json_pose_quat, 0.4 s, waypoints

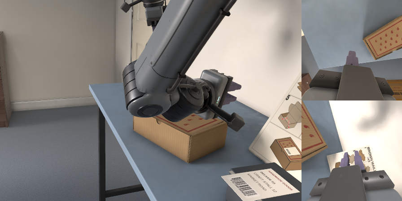R 242 -160 189, 98 12 -13, 15 -16 98, 20. L 305 169 252, 26 0 -97, -68 -71 -18, 0. Base. Camera -322 -516 382, 62 71 -33, 76 -65 5
{"right": {"position": [0.242, -0.160, 0.189], "rotation": [0.392, 0.548, 0.516, 0.530], "gripper": 0.020}, "left": {"position": [0.305, 0.169, 0.252], "rotation": [0.049, -0.916, 0.378, -0.122], "gripper": 0.000}, "base": [0.000, 0.000, 0.000]}

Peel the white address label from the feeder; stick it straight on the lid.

{"right": {"position": [0.203, -0.199, 0.195], "rotation": [0.482, 0.518, 0.516, 0.483]}, "left": {"position": [0.305, 0.170, 0.252]}}
